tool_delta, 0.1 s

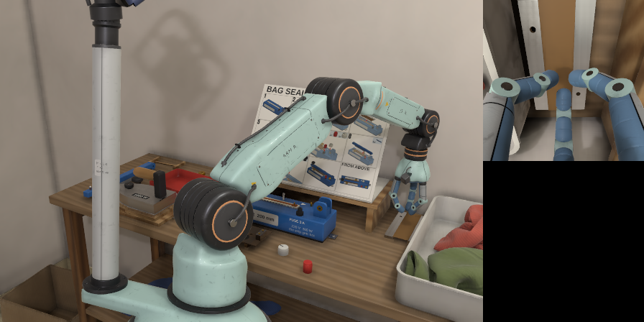R 467 603 1218, -3 100 -5, -48 3 88, 14, tips 0 -15 146, 13 8 147, -13 8 146. Base. Camera 665, 0 35 94, 100 1 0

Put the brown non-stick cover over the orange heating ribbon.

R488506499501501499499t500500500i500500499m500500500 B500500500
